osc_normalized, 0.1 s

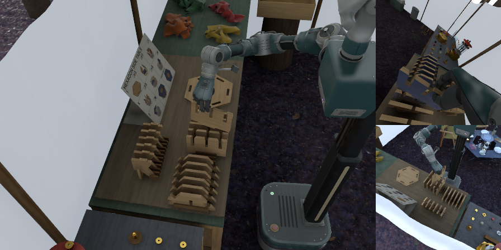R 530 -43 1095, 0 1 -100, 28 96 1, 7, tips 15 35 124, 23 57 125, 6 57 125, -10 41 57, -22 41 52. Base. Camera 483 933 2191, 8 -62 -78, -100 -9 -4

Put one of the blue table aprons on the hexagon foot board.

[-0.043, -0.157, -0.001, 0.006, 0.016, -0.149, 1.00, 0.000, 0.000, 0.000, 0.000, 0.000, 0.000, 0.000, 0.000, 0.000, 0.002, 0.011, -0.005, -0.004, 0.011, -0.010, 0.000, 0.000, 0.000]
